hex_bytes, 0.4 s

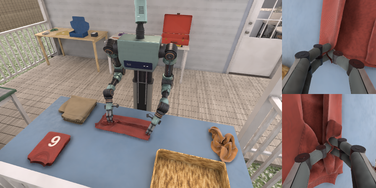R -244 935 890, 11 76 -64, -17 -62 -77, 0, tips 0 -3 145, 12 7 147, -12 9 145. L 66 945 774, -48 79 -39, 18 53 83, 0, tips 0 5 146, 12 -3 147, -12 -3 147. Base. Camera 1761, 1 59 81, 100 -1 0

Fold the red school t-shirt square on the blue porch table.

800800800800800800C4F80053792F800A4A8CE8009E98AC800800800800800800D11800AAD9338005AC8CF8005918D8800800800
